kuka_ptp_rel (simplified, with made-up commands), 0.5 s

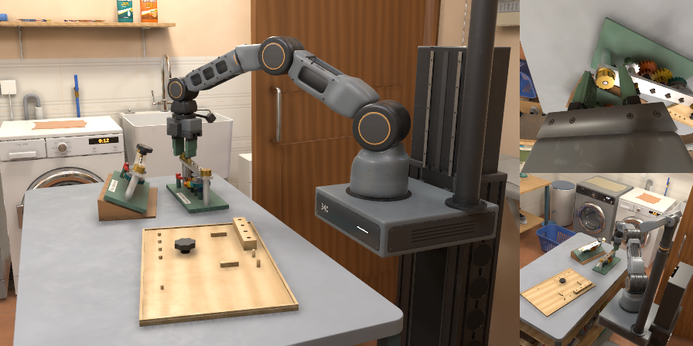R joints 53 53 60 0 66 95, 423 -475 115, 1 -1 -100, -54 84 -1, 37. Torso joints 537. Base. Camera 804 1060 439, -36 -90 -24, -93 38 0

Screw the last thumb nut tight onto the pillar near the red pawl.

PTP_REL {A1 -0.06, A2 0.26, A3 -0.52, A4 -0.06, A5 0.58, A6 -57.45}
